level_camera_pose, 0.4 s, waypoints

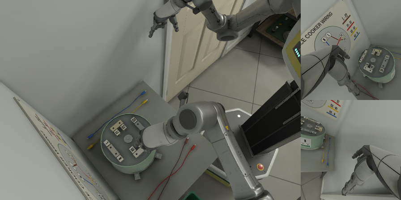R 45 735 701, 0 100 0, -98 0 -20, 74, tips 9 -10 133, 17 112 134, 7 47 80, -11 44 72. L -5 712 197, 0 100 0, 98 0 20, 73, tips 9 10 133, 17 -111 135, 7 -47 80, -11 -43 72. Base. Camera 1820, -2 90 45, 100 2 0
R511684425500600500402500480074t500500500i500500500m500500500r500500500 L499678299500600500598500520073t500500500i500500500m500500500r500500500 B500500500

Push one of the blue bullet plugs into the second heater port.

R511707425500600500402500480074 L499702299500600500598500520073i500498500
